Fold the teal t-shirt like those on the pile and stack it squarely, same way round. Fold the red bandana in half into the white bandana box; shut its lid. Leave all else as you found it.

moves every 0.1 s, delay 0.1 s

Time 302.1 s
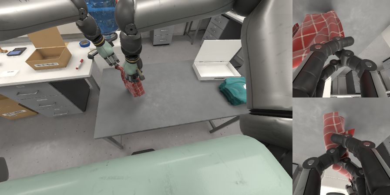C555 R485593346492597522422507438000t500500640i523492641m500514649r477489641e562504318 L450593378520596521447492585000t500497641i523512640m500485648r477507641e404516293 E490555

R520479498503483497500 L505479477498487500500
R520481498503482497500 L506481478498487500500
R519482499503482497500 L506482478498488500500
R518485499503483496500 L506485478498488500500e498487491
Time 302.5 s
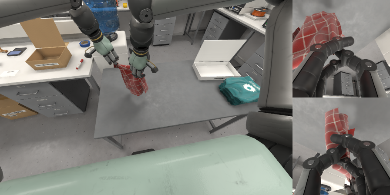C555 R493584346490596525441514420000t500500640i523492641m500514649r477489641e573499314 L452584369516596523432494573000t500497641i523512640m500485649r477507641e401512289 E490555

R516488500503484496500 L505488479499488500500e499484490
R515490500503484497500 L505491479499488500500e499487491
R514492501503485497500 L507492480499489499500e500489493
R513494502502486497500 L508493481499490499500e502488493
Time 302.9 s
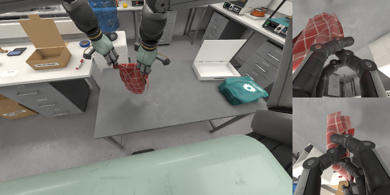C555 R500579346488596526463520409000t500500640i523492641m500514649r477489641e580497311 L454579360512596524420495560000t500497641i523512640m500485649r477507641e399505285 E490555

R512494502502486497500 L508494482499490499500e502490494
R511494501503487497500 L508495482499490499500
R510494501503487497500 L508494483500491499500e502492495
R509495501502488497500 L508495483500491499500e504489494
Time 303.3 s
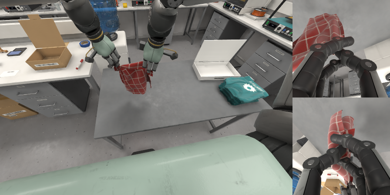C555 R505577348487595528483525405000t500500640i523492641m500514649r477489641e585497308 L458577353510596525412497547000t500497641i523512640m500485649r477507641e399501281 E490555

R509496501502489497500 L508496484500491499500e504491496
R508497502502489498500 L508497486500492499500
R507498502502489498500 L507498487500493499500
R506498502502490498500 L507499487500493500500
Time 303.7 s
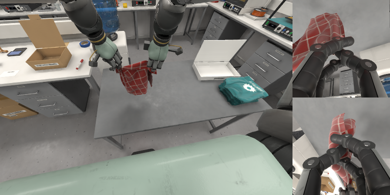C555 R508576349485595528501528404000t500500640i523492641m500514649r477489641e589497307 L461575347508596527406498535000t500496641i523512640m500485649r477507641e400498280 E490555

R505498502502491498500 L507498488500493500500
R505499501502493498500e502498497 L506498489500495499500
R503499500501496498500 L503499493500497499500
hold
